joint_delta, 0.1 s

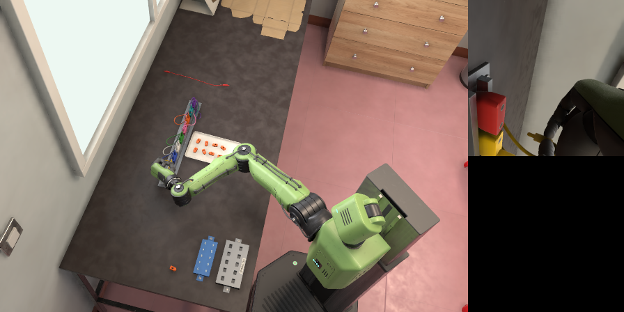R joints -5 75 95 -97 20, 330 -706 85, -63 -69 -35, 73 -68 4, 0, tips 18 38 106, 19 56 108, 6 45 62, -10 43 55. Torso joints 496. Base. Camera 738 188 1669, -35 -41 -84, -83 56 7

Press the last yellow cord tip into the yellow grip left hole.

R497503502497504500t500506497i501494496m500500500r500499501 B502500500
